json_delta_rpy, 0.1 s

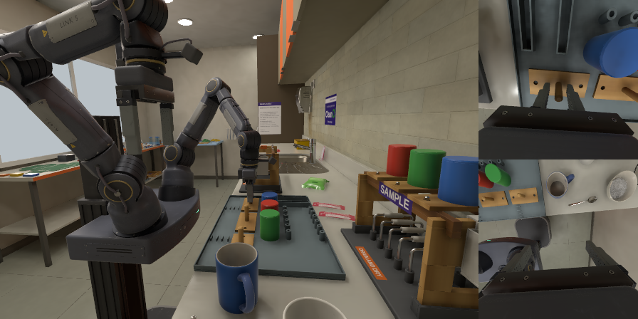R 260 -385 304, 0 0 -100, 0 -100 0, 110. L 393 66 40, 0 0 -100, 0 -100 0, 33. Base. Camera 469 -768 341, -14 97 -18, 99 13 -3

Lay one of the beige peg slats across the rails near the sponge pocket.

{"left": {"rotation": {"roll": 0.0, "pitch": 0.1, "yaw": -0.1}, "grip": 0.00}}
